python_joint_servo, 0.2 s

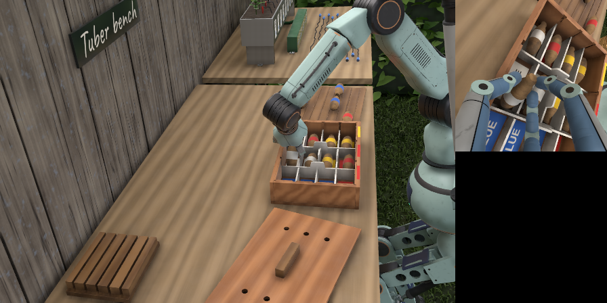R joints -45 24 98 -39 83 -130, 363 184 99, 8 -67 -74, -98 -20 8, 22, tips 0 -24 149, 11 9 148, -15 11 147. Torso joints 156. Base. Camera -30 1434 846, 38 -77 -50, -91 -40 -9
arm.servo_j([-0.782, 0.414, 1.718, -0.685, 1.456, -2.276])
arm.gripper.move(0.022)
arm.move_thumb(0.000, -0.024, 0.149)
arm.move_index(0.011, 0.009, 0.148)
arm.move_middle(-0.015, 0.011, 0.147)
torso.move(0.156)
base.move(0.000, 0.000, 0.000)

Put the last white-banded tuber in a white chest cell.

arm.servo_j([-0.782, 0.423, 1.721, -0.686, 1.444, -2.267])
arm.gripper.move(0.007)
arm.move_thumb(0.000, -0.008, 0.144)
arm.move_index(0.007, -0.001, 0.144)
arm.move_middle(-0.012, 0.004, 0.145)
